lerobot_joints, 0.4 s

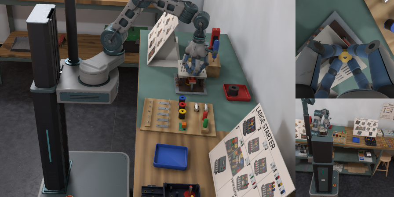R joints -57 73 24 89 -1 68 163, 549 25 124, -1 1 -100, -100 -2 1, 22, tips 0 -20 157, 21 0 157, 0 21 157, -20 0 157. Torso joints 579. Base. Camera 216 -1570 1017, 6 83 -55, 100 -3 6
{"j1.pos": -56.7, "j2.pos": 72.9, "j3.pos": 24.0, "j4.pos": 89.1, "j5.pos": -0.6, "j6.pos": 67.7, "j7.pos": 163.2, "grip.pos": 14, "thumb_x.pos": 0.0, "thumb_y.pos": -20.0, "thumb_z.pos": 157.3, "index_x.pos": 20.9, "index_y.pos": 0.0, "index_z.pos": 157.3, "middle_x.pos": 0.0, "middle_y.pos": 20.9, "middle_z.pos": 157.4, "ring_x.pos": -20.2, "ring_y.pos": 0.0, "ring_z.pos": 156.5, "t1.pos": 578.8, "forward.pos": 0.0, "left.pos": 0.0, "turn_left.pos": 0.0}

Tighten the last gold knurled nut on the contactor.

{"j1.pos": -59.1, "j2.pos": 75.5, "j3.pos": 25.5, "j4.pos": 86.8, "j5.pos": -0.3, "j6.pos": 68.4, "j7.pos": 156.1, "grip.pos": 19, "thumb_x.pos": 0.0, "thumb_y.pos": -24.7, "thumb_z.pos": 157.2, "index_x.pos": 25.5, "index_y.pos": 0.0, "index_z.pos": 157.6, "middle_x.pos": 0.0, "middle_y.pos": 25.6, "middle_z.pos": 157.7, "ring_x.pos": -23.3, "ring_y.pos": 0.0, "ring_z.pos": 156.7, "t1.pos": 580.0, "forward.pos": 0.1, "left.pos": 0.0, "turn_left.pos": 0.0}
